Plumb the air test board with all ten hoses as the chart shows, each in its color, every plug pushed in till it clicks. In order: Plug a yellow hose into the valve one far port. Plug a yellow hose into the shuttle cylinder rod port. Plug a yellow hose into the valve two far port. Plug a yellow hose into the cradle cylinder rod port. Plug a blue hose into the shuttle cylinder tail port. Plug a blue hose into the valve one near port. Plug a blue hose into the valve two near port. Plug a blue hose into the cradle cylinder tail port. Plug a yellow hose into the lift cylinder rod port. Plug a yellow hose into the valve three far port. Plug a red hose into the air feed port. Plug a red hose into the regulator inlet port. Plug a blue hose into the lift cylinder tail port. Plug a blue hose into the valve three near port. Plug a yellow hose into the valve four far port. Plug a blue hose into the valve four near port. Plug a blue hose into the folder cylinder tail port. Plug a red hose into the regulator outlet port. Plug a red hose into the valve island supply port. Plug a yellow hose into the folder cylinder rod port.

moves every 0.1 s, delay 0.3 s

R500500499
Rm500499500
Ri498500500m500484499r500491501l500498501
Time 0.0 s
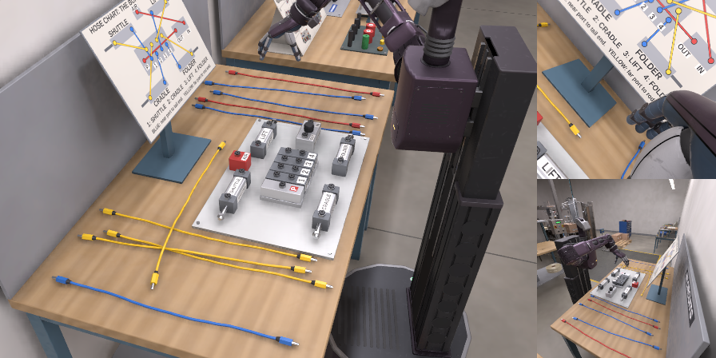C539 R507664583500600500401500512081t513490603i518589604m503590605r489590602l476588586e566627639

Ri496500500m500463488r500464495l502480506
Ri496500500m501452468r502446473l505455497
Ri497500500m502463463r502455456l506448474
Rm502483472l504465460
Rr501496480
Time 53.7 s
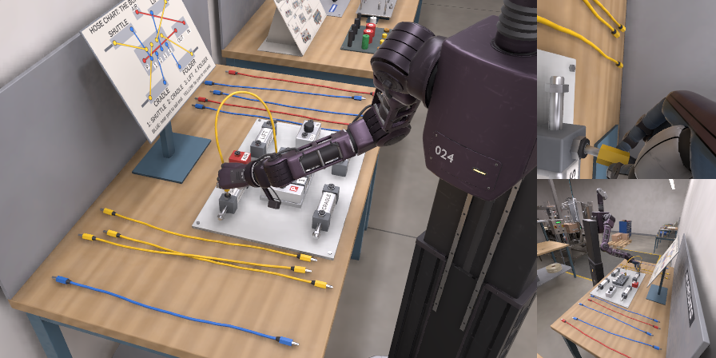C539 R472718512477568570403489479002t512530604i514551606m505538552r492537546l482535543e565663498

R502502493t506524488i504475488
R502502494t507526487i504472486
Rt507528485i505469483
Rt505529485
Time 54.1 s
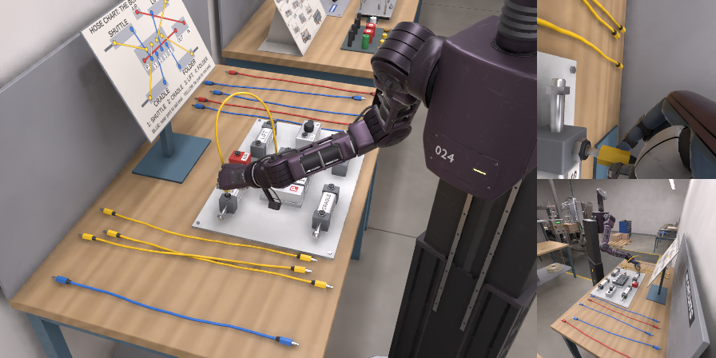C539 R473718511477568570403489479001t512531604i514551606m505538552r492537546l482535543e566663497

Ri506469483
hold
hold
hold
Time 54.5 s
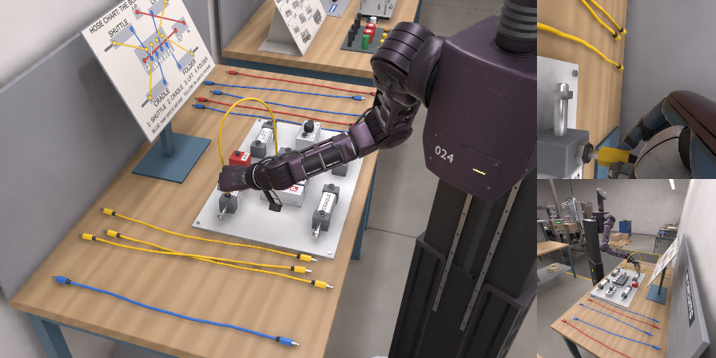C539 R473718511477568570403489479001t511531604i513551606m505538552r492537546l482535543e566663497

hold
hold
R503503498
R505507497
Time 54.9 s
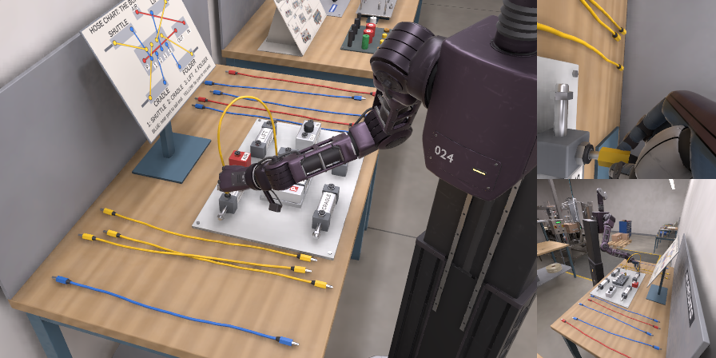C539 R473718510477568570403489479001t511531604i513551605m505538552r492537546l482535543e566663497

R504510497
R503511498
R503513499
R503514499
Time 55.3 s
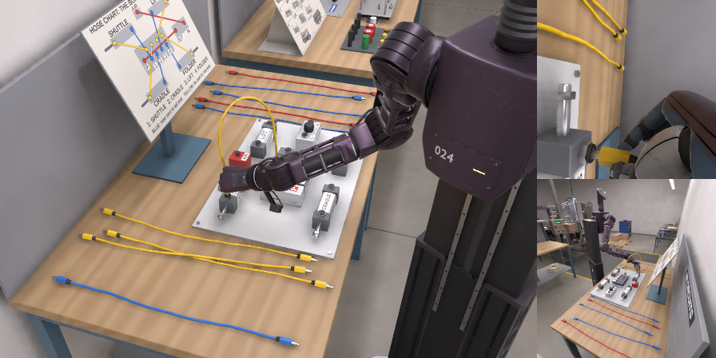C539 R474720510476567570403488479000t511532603i513551606m505538552r492537546l482535543e567664495

R502512499
hold
hold
hold
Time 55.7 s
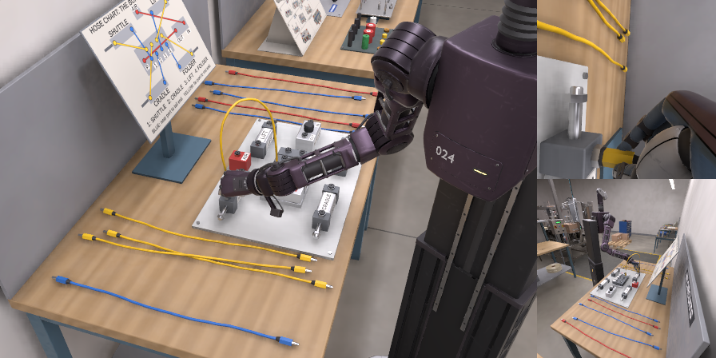C539 R474722510476567570403488479000t506533603i513552606m505538552r492537546l482535543e566666493

hold
hold
hold
hold
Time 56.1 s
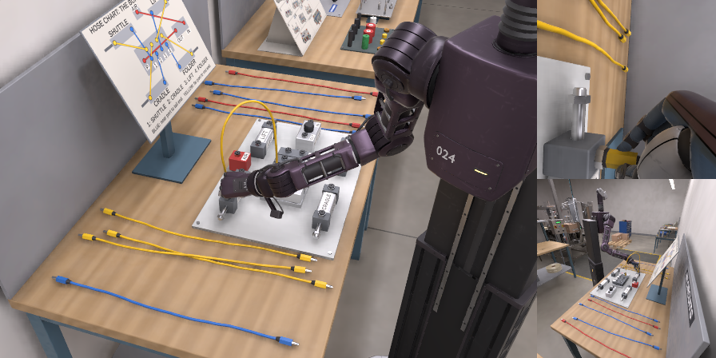C539 R474723510476567570403487479000t505533602i513552606m505538552r492537546l482535543e566666493

R502503500t510526488i506469484m500500501r500499501
R501500499t509515494i504479491m500500503l500500502
Rt508498501i501495498m500497506r500499504l501498503
R501500499t507490502i500504500m500499508r500498508l501498505
Rt507489502m500500504
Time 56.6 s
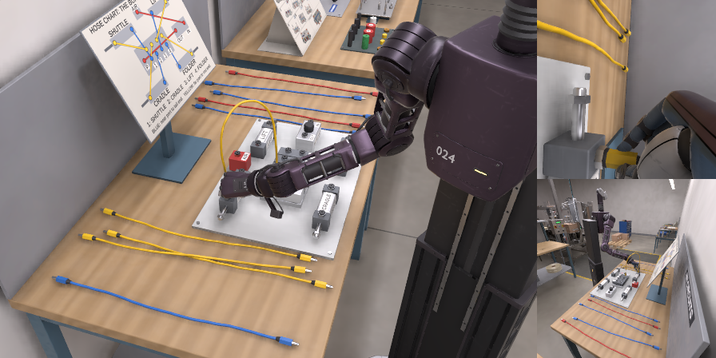C539 R474722510476567570403488479000t506533602i513552606m506538553r492536547l482535543e566665494

R501499498t504490501i500504500m500500502l500499504
R501496495t501496500m500500502l500499503
R502492492t499500500i499500500r500500501l500500504
R504487489i500499500
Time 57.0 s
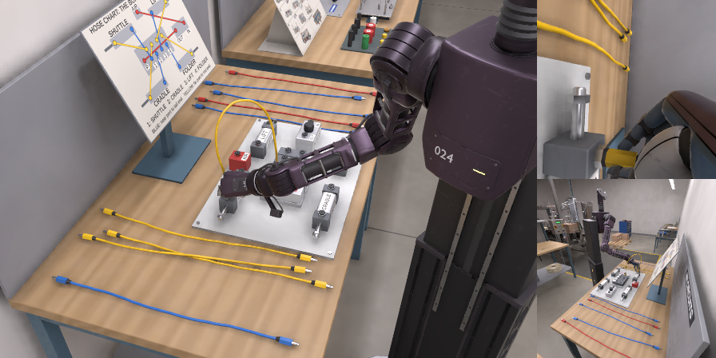C539 R474722510477568570403489479010t513524605i513556606m506537559r492534554l482533547e566665494

R504482487m500500501l500500501
R503475484499500500500l500500499
R503467481497500500500
R502458480492500499500e501486518
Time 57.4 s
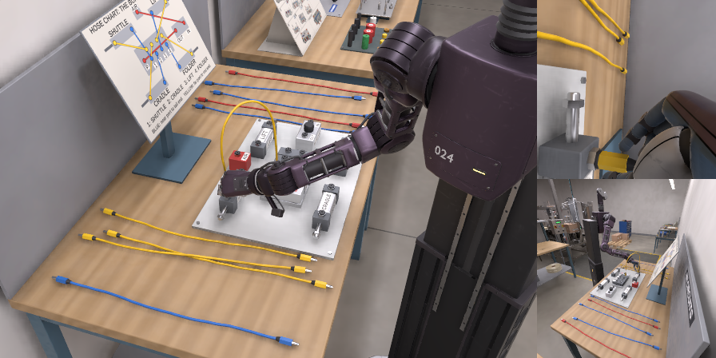C539 R475719507477568570403489479012t513522605i513557606m506536561r492534555l482533551e568664495

R502450481487500498500e498481525
R501445486483500498500e495476530
R501443493482500498500e494472531
R500441500482500498500e493468532
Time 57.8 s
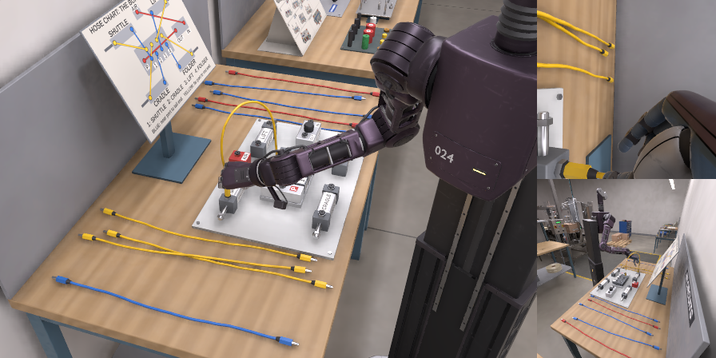C539 R476704499477573564403488480011t513523605i513556606m506536562r492534555l482533550e570659501

R499441504482500498500e493465531
R498442508482500498500e495470524
R498443510483500498500e496477516
R499449511485500498500e497480513
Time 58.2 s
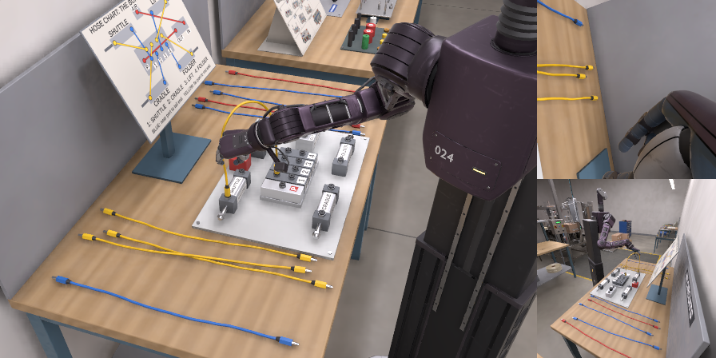C539 R476682497479587544403485483011t513523605i513556606m506536562r492534555l482533550e568647514

R499459509487500499500e497481512
R499476505492500499500
hold
hold
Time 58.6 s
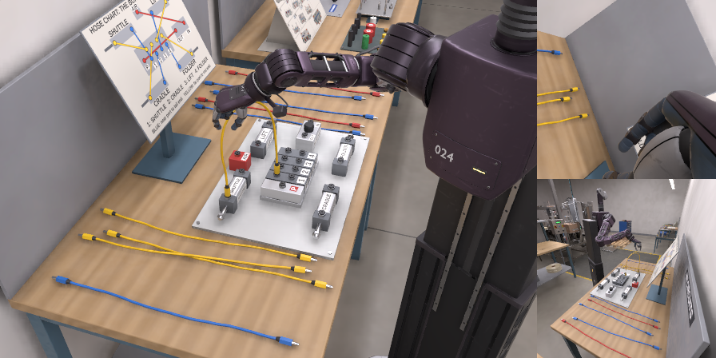C539 R476660501482595523402484486011t513523605i513556606m506536562r492534555l482533550e566638520

R500500498
hold
B498499497
B493495487
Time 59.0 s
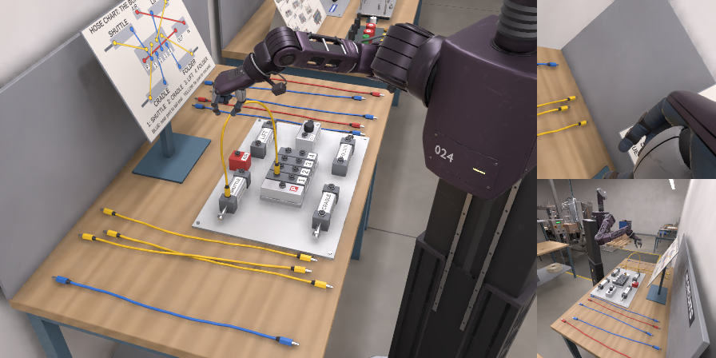C539 R476656502482597518402484487011t513523605i513556606m506536562r492534555l482533550e566637521

B486491472
B479486458
B472483446
B467480436
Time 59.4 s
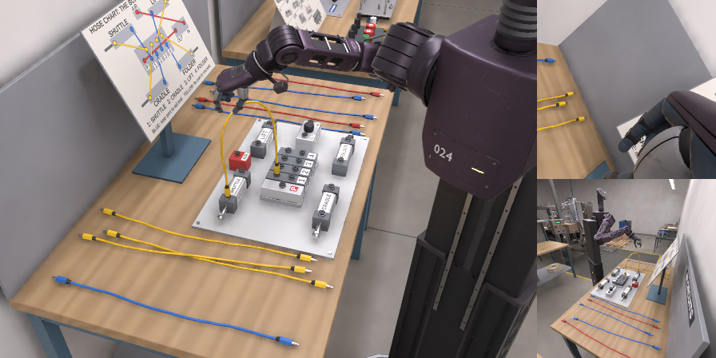C539 R479656509483597520402485491011t513523605i513556606m506536562r492534555l482533550e570637525

B463478430
B462477426
B461477426
B464479430
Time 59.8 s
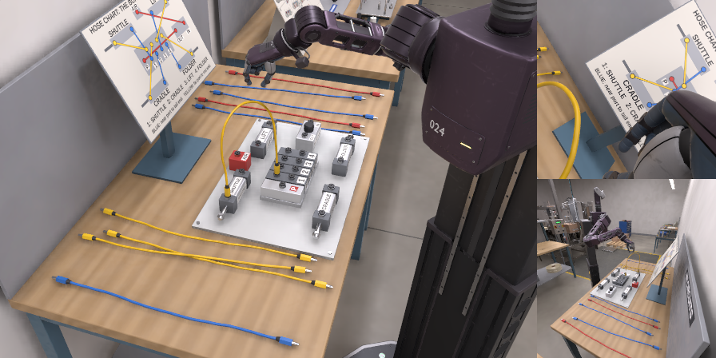C539 R499657545487597522402484509011t513523605i513556606m506536562r492534555l482533550e592637544

B467480436
B471483444
B477486456
B484490469
